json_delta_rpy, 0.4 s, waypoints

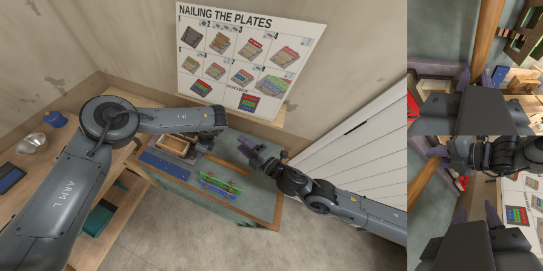R 520 -106 231, 70 67 -26, 18 18 97, 45. L 516 64 92, -11 15 -98, -95 26 15, 24. Base. Head 8 58. Camera 228 9 729, 53 7 -85, 14 -99 0

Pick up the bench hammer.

{"right": {"position": {"x": 0.4, "y": 0.3, "z": 0.1}}, "left": {"position": {"x": 18.2, "y": 31.2, "z": 48.1}, "rotation": {"roll": -4.2, "pitch": -12.4, "yaw": -0.5}, "grip": 0.01}}
